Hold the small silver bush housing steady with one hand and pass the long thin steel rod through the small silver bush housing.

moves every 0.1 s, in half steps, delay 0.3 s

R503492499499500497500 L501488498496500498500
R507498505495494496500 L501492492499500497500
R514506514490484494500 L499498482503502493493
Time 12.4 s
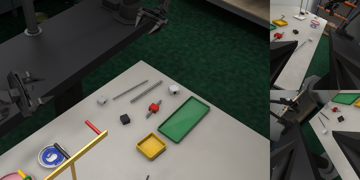C545 R442693432570538561546540421066 L522703535449526418414488549066

R532518528480466492500 L497508464508506486500
R551530540470448488497 L494520446515510478495
R566540550463434485500 L493530432521514474500
R572548557459426483500 L491536425525514471495
R573550560457422483500 L490538423525516469500
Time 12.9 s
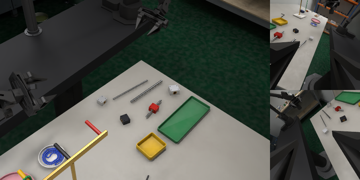C545 R445695435562541567558533426063 L522705532449532420414490551054

R574552558457422485497 L492540423524516467495
R574552558457420485500 L492542423524516467500
R573554560457420483500 L492544423524516467495
R575556561457420483500 L492544423524516467500
R575556559457420483497 L494544424524516469495
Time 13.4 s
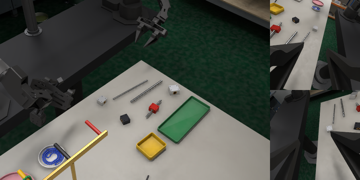C545 R456705445533554577588511454060 L521713520449553432418495557044

R574558556457420483500 L495544427524516469500
R571558553457420483500 L494544429524516469496
R568562551457420483500 L493548432524516467500
R568564549456420482500 L490550433524518467500
R567568547456420482500 L491556438524518469500
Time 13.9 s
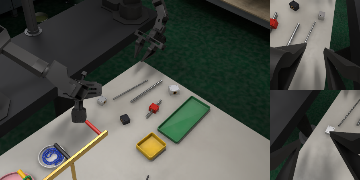C545 R469717456501573568600495504057 L520723507456574449423499564030

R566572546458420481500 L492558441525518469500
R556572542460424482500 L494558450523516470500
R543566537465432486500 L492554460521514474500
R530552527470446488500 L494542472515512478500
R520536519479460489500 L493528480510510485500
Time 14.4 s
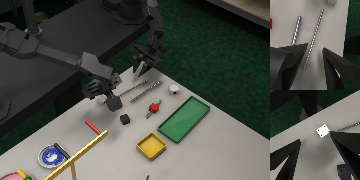C545 R481731465481590539583493556057 L519735497468589468430500572030

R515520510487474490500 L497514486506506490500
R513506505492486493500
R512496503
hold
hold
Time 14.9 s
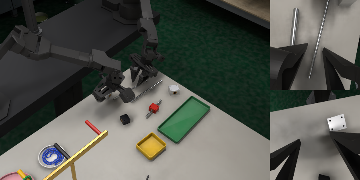C545 R484742469477596517561501579057 L518744493477595481435500576030

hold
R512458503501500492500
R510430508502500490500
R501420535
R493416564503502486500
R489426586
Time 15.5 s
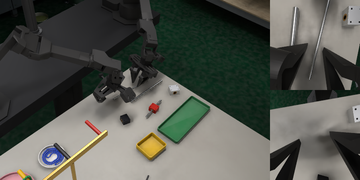C545 R484743469477596516560501580057 L518745493478596481435500576030

R482444588505500487500
R485458574505500489500
R493462555
R498460536
hold
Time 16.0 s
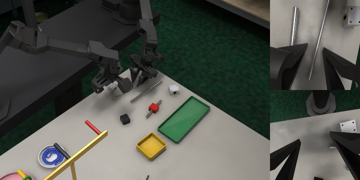C545 R481737478478596516561501579057 L518745493478596481435500576030

R506458511
hold
L497486490
L493486486494500500500
L486488481
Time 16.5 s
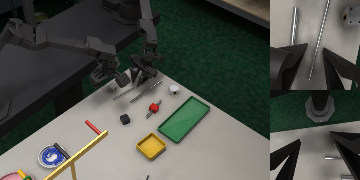C545 R479738485478596517561500579057 L518745493478596481435500576030

L476496479
L470506479494502500500
L474520485496504500500
L481528492
L491524496497502501500
L494518498497502501500
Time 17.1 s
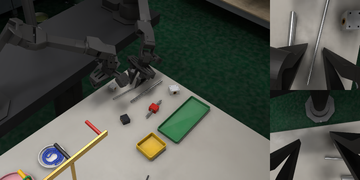C545 R479738485478596517561500579057 L515746492478596481436501576030

hold
hold
hold
hold
L499498497
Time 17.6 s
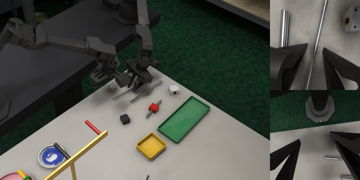C545 R479738485478596517561500579057 L513751491477595481437501578030

L499502497
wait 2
L498496495
L498490495496500500470
L498488495
L499488493
hold
R509460506 L500482496
R513474505502500494500 L507454499494500500500
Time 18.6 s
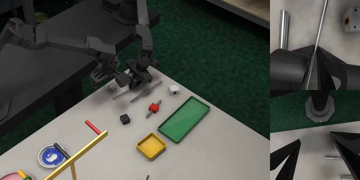C545 R479738485478596517561500579057 L513751491477595480437501578007

R519490508502500496500 L517422505492500499500
R532496511501498498500 L540406518490498498500
R542506515 L561396531486496498500
R548504520499496497500 L574406547484494498500
R553500524 L573430564486492498500
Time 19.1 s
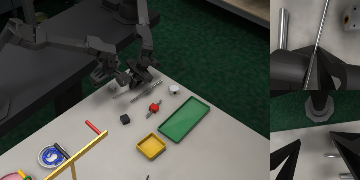C545 R480737485478596517561500579057 L514751493477595481437500578007

R555498524500496496500 L556452579487490499500
R556498523 L535464590490490498500
R551498518499496497500 L517468587490490498500
R545496516 L504466575
R535494514 L500464554488494497500
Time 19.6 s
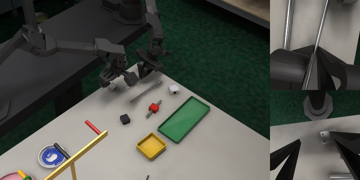C545 R488740488478596516560500580057 L525746506478595479434501575007

R525490512502498496500 L499462534
L500462515
R510486506
hold
hold
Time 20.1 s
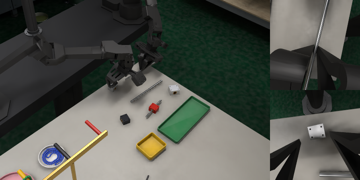C545 R495742490477596515558501581057 L525747520479595478431501573007

R504474510503500493500
R501466518505502489500
R497474524505504489500
R495478528
R496496520506506491500
R498516510504506495500
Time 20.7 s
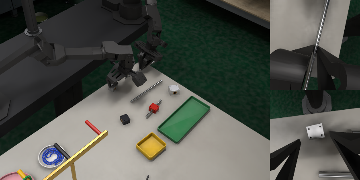C545 R495744491477596515558501581057 L525747521479595478431501573007

R502514501
R504504500
R507496499
hold
R506488500
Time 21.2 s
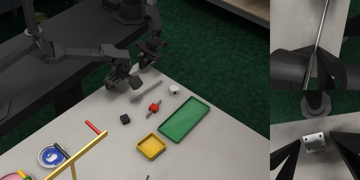C545 R492751493478596517561500579057 L525747521479595478431501573007

hold
R506488500502502496485
hold
hold
hold
R504488500502500496460
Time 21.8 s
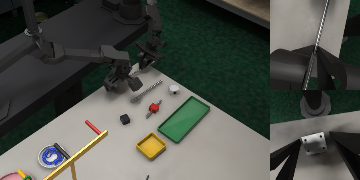C545 R492752493478596518561500579042 L525747521479595478431501573007

R504488500502500496460
R504488500502500496490
R504488500502500496490
R504486500502500496490
R504478500 L502462484
R506468500 L501464481
R511458500502508494500 L497470480492500499500
R516446502504518491500 L496478479494500500500
R521442502505540489500 L492482477
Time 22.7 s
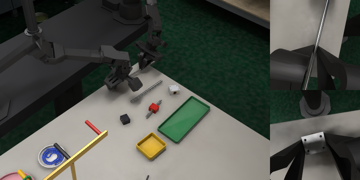C545 R492751493478596518562499579033 L525747521479595478431501573007

R521436502505560487500 L491486479
R519432501505574487500 L489490480498500499500
R519428501505580487500 L490492481
R519428501505582487500 L490492483
R517430500505582489500 L490492483
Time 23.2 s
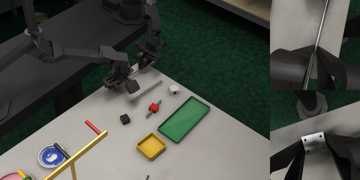C545 R493751493483596522580501560033 L524746519479595477431502573007

R515432500505582489500 L490492481
R513436499505580487500 L491492479
R515444500505580487500 L491492479
R515452500503578486500 L491494479496500500500
R514456502503580486500 L490494481
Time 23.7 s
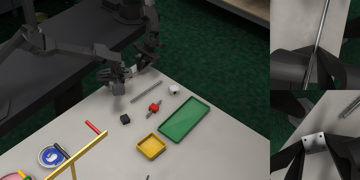C545 R493748493497596527600501508033 L522747518479595478431502572007

R514460503503578486500 L490492481
R514458503505578487500 L490492481
R514460503505576487500 L490490481496500498500
R516460504505570487500 L489490480
R515462506505558489500 L489490480
